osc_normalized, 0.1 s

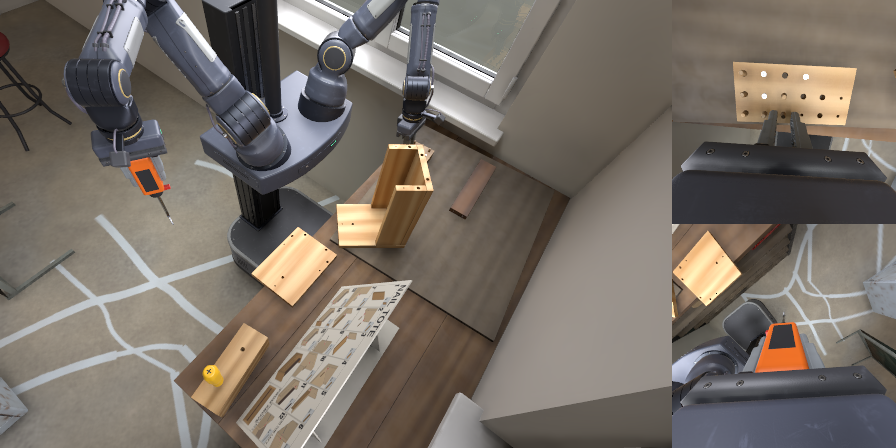R 98 -499 356, 0 0 -100, -50 -86 0, 42. L 376 225 79, 17 0 -98, 2 -100 0, 19. Base. Camera 653 -681 970, -26 47 -84, 79 60 9

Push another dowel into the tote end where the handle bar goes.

[0.000, 0.000, 0.000, 0.000, 0.000, 0.000, 0.42, 0.004, 0.003, -0.020, 0.000, 0.000, 0.000, 0.66, 0.000, 0.000, 0.000]
